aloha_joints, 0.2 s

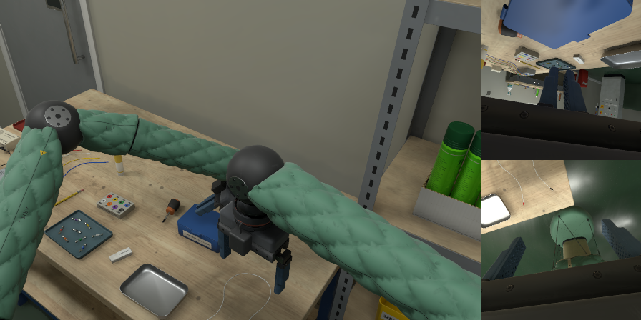R joints 119 30 -83 115 122 -98 90, 543 16 345, 0 0 -100, 0 -100 0, 110. L joints 123 32 -136 92 109 -114 -11, 762 358 124, -45 62 -64, -80 -59 0, 10. Torso joints 529. Camera 144 -273 940, 63 50 -59, 63 -77 2
[2.142, 0.565, -2.376, 1.604, 1.899, -1.988, -0.198, 0.09, 2.077, 0.515, -1.441, 2.010, 2.128, -1.710, 1.563, 1.00, 0.529]

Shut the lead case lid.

[2.159, 0.537, -2.374, 1.574, 1.926, -2.003, -0.218, 0.36, 2.076, 0.517, -1.442, 2.013, 2.127, -1.708, 1.564, 1.00, 0.531]
